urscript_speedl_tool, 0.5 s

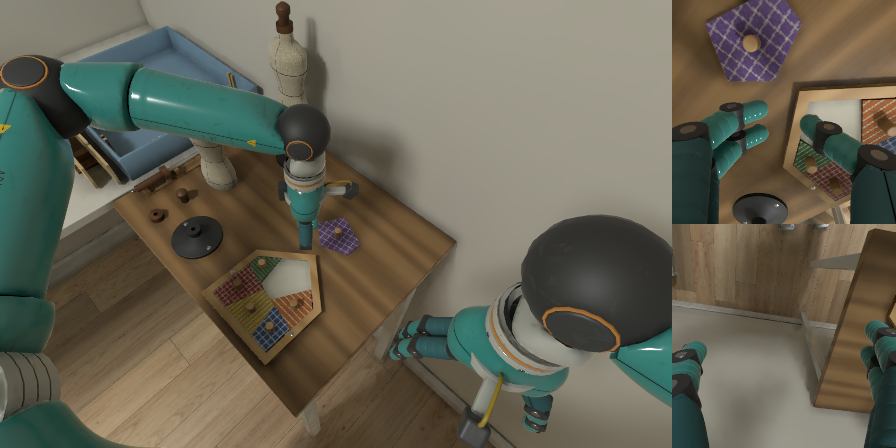R 143 412 88, 0 100 0, -85 0 53, 126, tips 0 -75 146, 12 74 147, -12 74 147. L -43 554 368, -3 100 1, 1 1 -100, 26, tips 0 22 146, 12 -21 146, -12 -21 147. Base. Camera 1418, 1 82 57, 100 -2 0

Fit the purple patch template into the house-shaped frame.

speedl(in_tool([0.000, 0.000, 0.000, 0.00, 0.00, 0.00]), a=5) # right
rq_move(0) # right
set_thumb([0.000, 0.000, 0.000]) # right
set_index([0.000, 0.000, 0.000]) # right
set_middle([0.000, 0.000, 0.000]) # right
speedl(in_tool([0.108, -0.047, 0.004, -0.04, 0.03, -1.36]), a=5) # left
rq_move(202) # left
set_thumb([0.000, 0.000, 0.000]) # left
set_index([0.000, 0.000, 0.000]) # left
set_middle([0.000, 0.000, 0.000]) # left
set_base([0.000, 0.000, 0.000])
